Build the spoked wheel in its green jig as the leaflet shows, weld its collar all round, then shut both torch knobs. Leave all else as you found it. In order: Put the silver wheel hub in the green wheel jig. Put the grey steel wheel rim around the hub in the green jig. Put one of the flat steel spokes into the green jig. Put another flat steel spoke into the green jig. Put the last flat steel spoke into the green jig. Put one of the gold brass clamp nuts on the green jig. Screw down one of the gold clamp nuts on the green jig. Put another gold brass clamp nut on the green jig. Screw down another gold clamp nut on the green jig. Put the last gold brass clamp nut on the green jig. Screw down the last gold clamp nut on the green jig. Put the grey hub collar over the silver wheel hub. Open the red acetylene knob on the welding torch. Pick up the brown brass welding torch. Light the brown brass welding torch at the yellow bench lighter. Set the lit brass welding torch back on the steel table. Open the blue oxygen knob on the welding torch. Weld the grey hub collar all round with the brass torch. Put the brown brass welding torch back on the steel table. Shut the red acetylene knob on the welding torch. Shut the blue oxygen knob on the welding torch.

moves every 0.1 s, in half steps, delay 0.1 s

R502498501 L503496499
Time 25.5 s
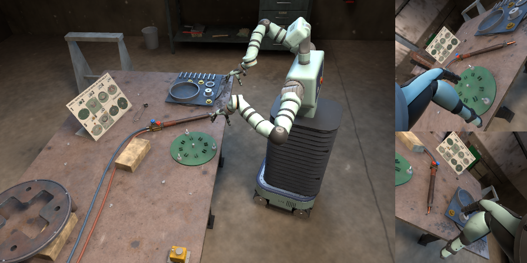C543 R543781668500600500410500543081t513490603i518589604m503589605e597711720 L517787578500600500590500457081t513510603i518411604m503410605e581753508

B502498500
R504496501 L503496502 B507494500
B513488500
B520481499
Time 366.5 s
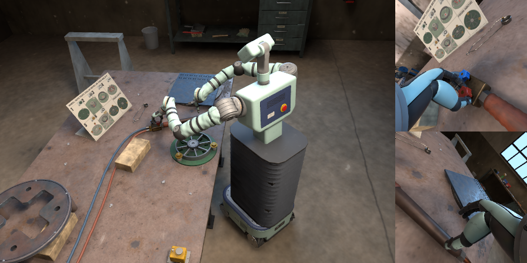C543 R479820656500600500475500597062t513502605i520577605m505577605e550749660 L413830634500600501599500510017t513475604i520445605m505446605e462790567

L504496498497456501500
hold
hold
Li498512495m499512494
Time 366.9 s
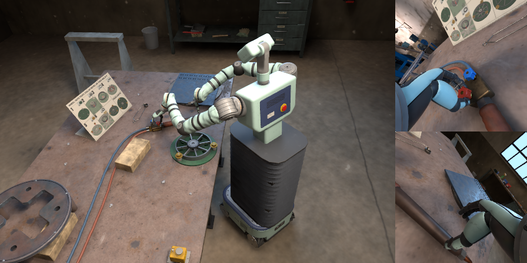C543 R479820656500600500475500597062t513502605i520577605m505577605e550749660 L413830634500600499593500536016t510475604i520446605m506446605e465791573

Lt505479492i498509497m499509496
L503494499t502492498i499503499m500503499
L501492498t500501500i500499500m501500500
L501494498t500501500i500499500m501499500
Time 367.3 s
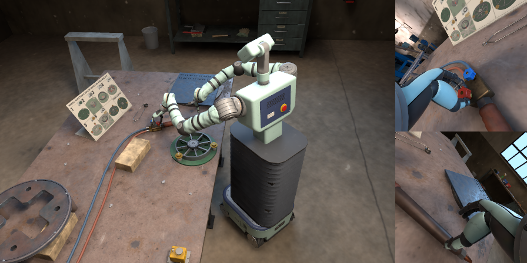C543 R479820656500600500475500597062t513502605i520577605m505577605e550749660 L413830634500600499593500536019t510476604i521445605m505445605e465791573

L503494499t500501500i500498500m500498500
L503484499t500501500i500497500m500497500
L503472499t501506500i500494500m500494500
L504464498t502510500i500492501m500492500
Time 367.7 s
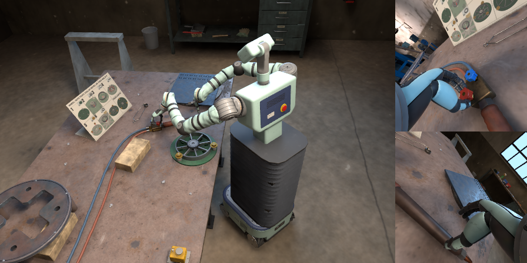C543 R479820656500600500475500597062t513502605i520577605m505577605e550749660 L413827634500600499593500536025t510479604i521441605m506442605e464790573

L506460499500502500500t503509500i499494501m500494500e492488502
L504468501500514500500t502504500
L506478502500530500500
L511484502500536500500
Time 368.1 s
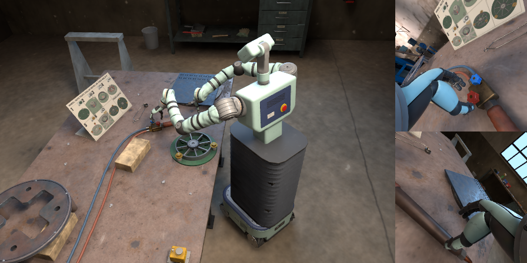C543 R479820656500600500475500597062t513502605i520577605m505577605e550749660 L413821634500600499597500525038t512487604i520436606m506436605e462788570

L514486505500536500500
L515488506500536500500
L517490507501536498500
L518492505501536498500
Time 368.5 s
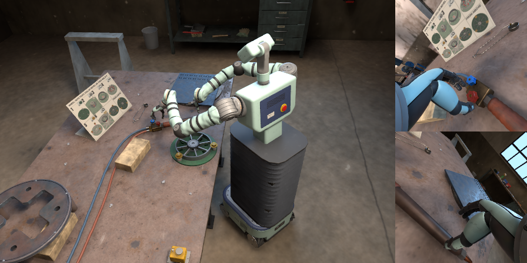C543 R479820656500600500475500597062t513502605i520577605m505577605e550749660 L416819635500600499600500497038t512486604i520436606m506436605e460787563

L518496505500536500500t501503500i500497499m500497500
L517494507500534500500t501508500i500492499m500491500
L517494507501534498500t500512500i500488500m500488500
L517496507501536498500
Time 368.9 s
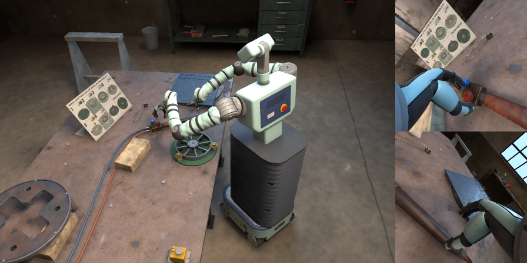C543 R479820656500600500475500597062t513502605i520577605m505577605e550749660 L420819637500600499595500470051t513492604i520429605m506428605e459786557

L517496507500536500500t500506500
L517496507500536500500e494486481
L517496507503536499500
L518496505501536498500
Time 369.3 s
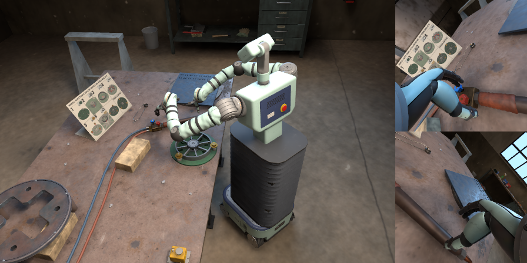C543 R479820656500600500475500597062t513502605i520577605m505577605e551749660 L423819639499600500583500444062t513498604i520423605m506423605e457783552

L518496505500536500500
R503496499 L519496508500536500500
L517496507500534500500
L517496507501534498500
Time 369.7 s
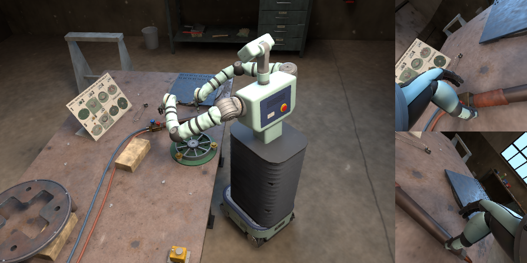C543 R479820656500600500475500597062t513502605i520577605m505577605e551749660 L426819640499600500565500424062t513498604i520423605m506423605e456782550

L517498507501536498500
L517498507500536500500
L517500507500536500500
L517500507500536500500
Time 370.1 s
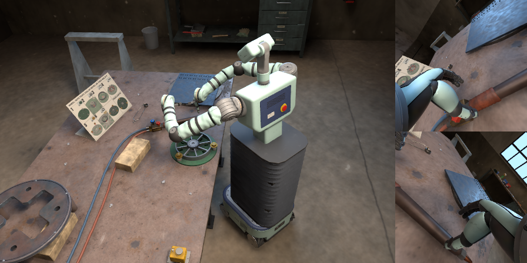C543 R479820656500600500475500597062t513502605i520577605m505577605e551749660 L430819642499600500541500409062t513498604i520423605m506423605e456780549

L515502506500534500500
L512510503500520500500
L511514502501508498500
L506508499
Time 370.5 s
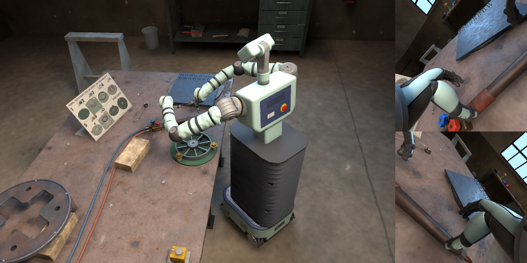C543 R479820656500600500475500597062t513502605i520577605m505577605e551749660 L432822643500600500525500403062t513498604i520423605m506423605e456781549

hold
L503496499
hold
R503500499i500497500m500497500 L504500501t500496500i500502500m500503500
R498522496t500503499i500496500m500496500e500536490 L503520499t500495500i500501500m500502500
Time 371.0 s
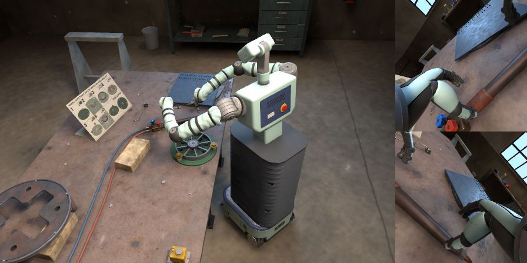C543 R479820656500600500475500597062t513502605i520576605m505576605e550749659 L432823643500600500525500403062t513498604i520424605m506424605e456782549

R495544494e499558480 L503540499499498502500t500485500i500506500m499507500
R496556495502498501500e503566478 L503550499t500498500i500503500m500502500
R501558498t500502500i500498500m500498500e506560477 L503550499502498501500t500491500i500505500m500505500
R504554501i500499500m500499500 L506546499t500505500i501500500m500499500
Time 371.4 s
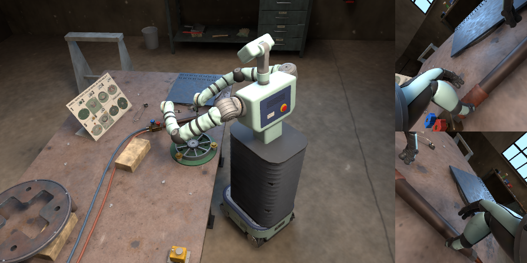C543 R478834655500600500474500597055t513505604i520572605m505572605e551762655 L432835643500600500526500403047t513489604i520429605m506429605e459787550

R503546499 L506538499i500499500
R504538498 L504532498
R504528498t500503500i500497500m500497500e505532482 L501524498t500497500i500503500m500503500
R503512499t500509500i500491500m500492500e505524489 Lt500490500i500509500m500509500
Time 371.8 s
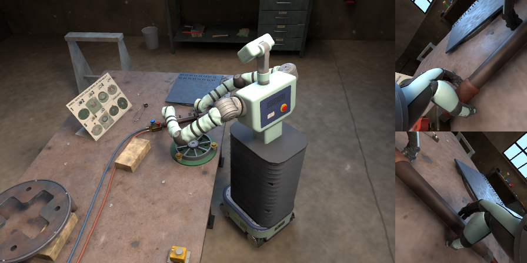C543 R478842655500600500474500597053t513506604i520572605m505572605e551770651 L433842643500600500526501403052t513493605i520428606m505428605e461790551

Rt500512500i500488500m500488500 L503498499t500488500i500511500m500512500
Rt500512500i500488500m500488500 Lt500489500i500512500m500512500
R504498501t500511500i500488500m500488500 L503498499t500490500i500513500m500512500
Rt500510500i500492500 Lt500490500i500506500m500505500
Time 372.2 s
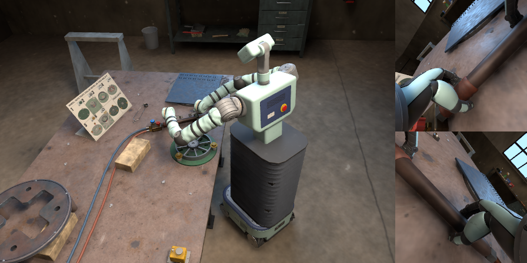C543 R478842655500600500474500597028t513518605i520558605m505558605e552771650 L433842643500600500526501403029t513482605i520440606m505440606e462790551

Rt500509500 Lt500495499i499503499m500502499
Rt500504499i500498499m500498499 Lt502482494i499508497m500507496
Rt501516494i499492497m500493496 Lt503471489i498515495m499514494
Rt503528488i498486494m499487493 Lt503470487i498516494m499515493
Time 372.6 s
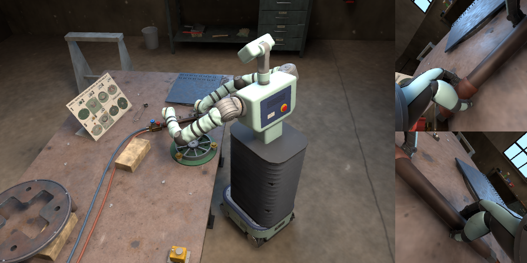C543 R478842655500600500474500597020t513522604i520554605m506554604e552771651 L433842643500600500526500403025t513479604i520441605m505441605e462790551

R503496502t503530487i498486494m499487493 L502496501t503469487i498518494m499517493
R506492502t503528489i498484495m499485494 L498494499
R510490500t502516493i498486495m500491497 L495490497t503474489i498517495m500516494
R513490499t500508497i498486496m500496500 L495490494i498517495
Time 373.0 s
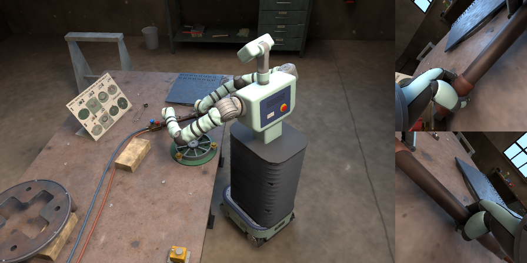C543 R478842655500600500474500597000t515539599i520548603m505542599e552771652 L432843643500600500526500403013t514472602i520445604m505447604e461790551

R515492503t500511496i497484494m500495499 L492488494
R515492503i497487495 L491488496
Rt500514494i497488496m500495499 L492490497
R504494501t500515493i497488496 L499490497t501476490m498510496
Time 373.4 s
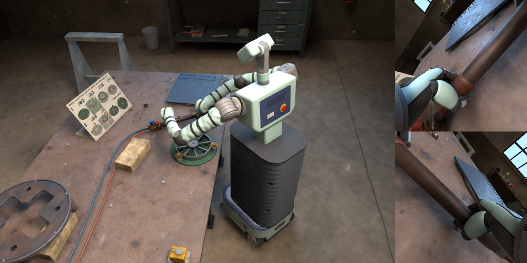C543 R480842655500600500474500597000t515538600i519545603m505538599e553770654 L431843642500600500526500403011t515471602i521447604m506449603e461790551

R498494499t500516493i498487495m499496499 L507490500
R494492498t500517492i496486494m499496498 L511490502
R492492494t500518492i494488495m499496498 L517490504
R490492493 L518490505
